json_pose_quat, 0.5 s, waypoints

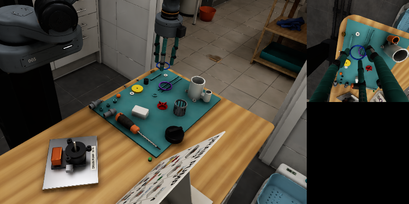R 346 418 107, -1 1 -100, 50 87 0, 56. Base. Camera 883 -309 672, -47 60 -65, 74 67 8
{"arm": {"position": [0.346, 0.418, 0.107], "rotation": [0.004, -0.256, -0.967, -0.003], "gripper": 0.056}, "base": [0.000, 0.000, 0.000]}

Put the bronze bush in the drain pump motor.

{"arm": {"position": [0.465, 0.385, 0.131], "rotation": [0.001, -0.257, -0.966, -0.002], "gripper": 0.052}}
